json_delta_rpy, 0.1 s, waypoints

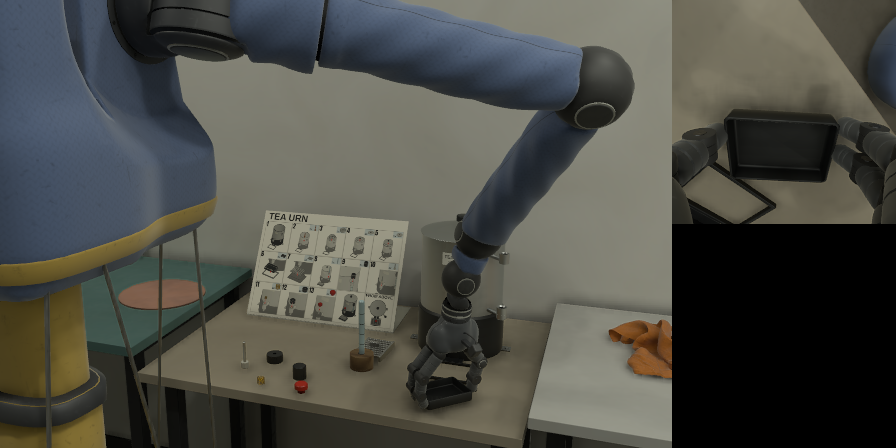R 602 -410 34, 9 13 -99, -79 61 1, 105, tips 0 -67 177, 15 61 178, -15 61 178. Base. Camera -774 -907 779, 85 46 -26, 48 -88 -1

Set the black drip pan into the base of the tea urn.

{"arm": {"position": {"x": 9.8, "y": 5.0, "z": 33.2}, "rotation": {"roll": 0.1, "pitch": 0.1, "yaw": -4.5}, "grip": 0.59, "thumb": {"thumb_x": 0.0, "thumb_y": 13.7, "thumb_z": 0.3}, "index": {"index_x": 0.0, "index_y": -11.8, "index_z": 0.0}, "middle": {"middle_x": 0.0, "middle_y": -10.7, "middle_z": 0.1}}, "base": {"forward": 0.1, "left": -0.2, "turn_left": 0.0}}
